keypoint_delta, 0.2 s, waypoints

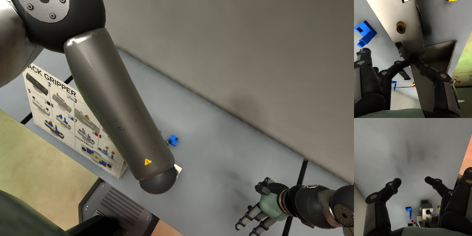R 319 576 -39, 0 100 -1, -52 -1 -85, 52, tips 0 -35 145, 23 103 129, 0 34 147, -23 103 129. L -51 636 113, -20 94 28, -79 1 -61, 8, tips 0 13 143, 23 -91 139, 0 -12 145, -23 -86 141. Base. Camera 1582, 11 93 36, 99 -11 0

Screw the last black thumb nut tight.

R500500499497500497502500505t500500500i500500500m500500500r500500500 L501498500503499503491499494t500502500i500493494m500501499r500493495 B500500500
